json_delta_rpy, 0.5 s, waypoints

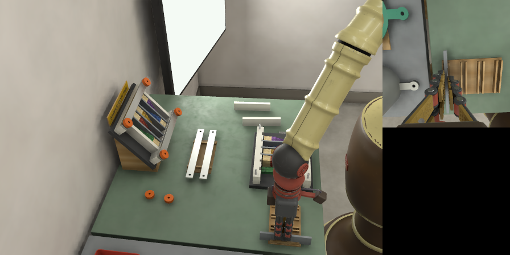R 413 390 50, 0 0 -100, 0 -100 0, 5. Base. Camera 451 1081 1022, 20 -73 -65, -98 -19 -8

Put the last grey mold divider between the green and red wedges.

{"arm": {"position": {"x": -0.4, "y": -1.8, "z": 38.8}, "grip": 0.00}}
